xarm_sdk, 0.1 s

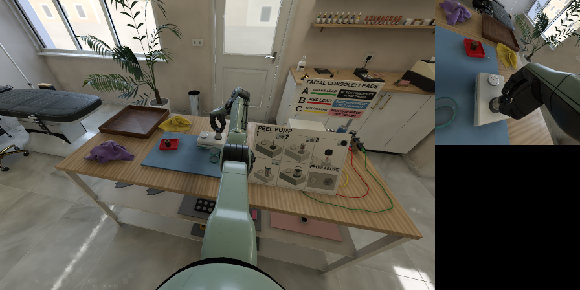R 874 33 146, 0 0 -100, 67 74 0, 23, tips 20 34 149, 31 76 150, 8 78 150, -13 48 79. Camera 114 3 691, 75 3 -66, 4 -100 0
arm.set_servo_cartesian([874.4, 32.6, 146.1, -180.0, -0.2, 138.0])
arm.set_gripper_position(172)
arm.move_thumb(19.7, 34.3, 148.6)
arm.move_index(31.1, 75.8, 150.3)
arm.move_middle(8.4, 77.6, 149.6)
arm.move_ring(-13.5, 48.2, 79.4)

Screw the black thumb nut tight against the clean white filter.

arm.set_servo_cartesian([874.4, 32.6, 145.7, -180.0, -0.1, 138.2])
arm.set_gripper_position(143)
arm.move_thumb(19.7, 34.4, 148.6)
arm.move_index(31.0, 71.5, 150.1)
arm.move_middle(8.4, 74.2, 149.6)
arm.move_ring(-13.5, 48.4, 78.8)
